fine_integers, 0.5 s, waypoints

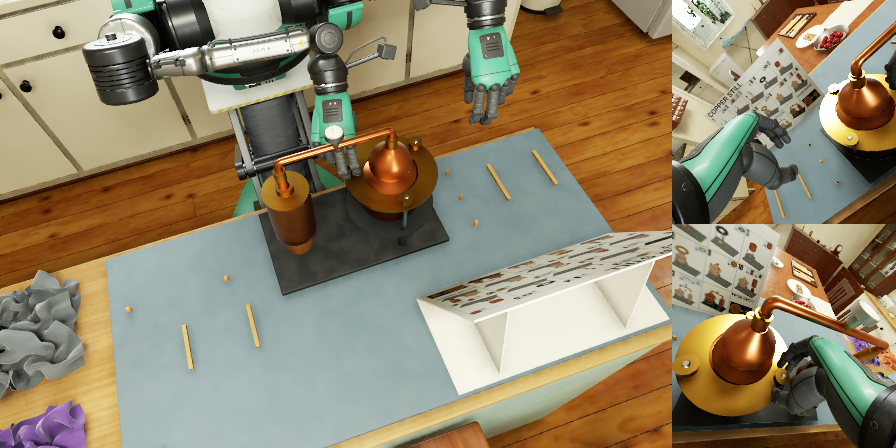R 459 105 189, 5 12 -99, 94 -34 1, 31, tips 15 24 124, 24 70 125, 6 70 125, -10 40 66, -21 39 59. L 479 328 264, -1 0 -100, -99 14 1, 34, tips 15 -22 124, 23 -71 126, 6 -72 125, -10 -40 66, -22 -39 59. Base. Camera 1020 -56 929, -51 10 -85, 31 95 -7
45890,10460,18925,-25132,-17552,-1755,3128,1480,2365,12414,2389,7025,12508,596,6960,12510,-978,3993,6570,-2116,3907,5923,47909,32804,26436,20543,-23686,-63,3412,1538,-2240,12449,2344,-7150,12565,617,-7153,12518,-970,-3995,6619,-2151,-3940,5931,0,0,0

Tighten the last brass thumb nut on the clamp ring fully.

45881,10485,18878,-24611,-18206,-1724,2729,1480,2665,12414,2389,6725,12508,627,6719,12499,-985,4010,6568,-2105,3943,5917,47919,32792,26442,20545,-23688,-71,3428,1602,-2200,12434,2382,-7203,12568,675,-7216,12527,-970,-3995,6627,-2134,-3950,5932,-7,-2,0
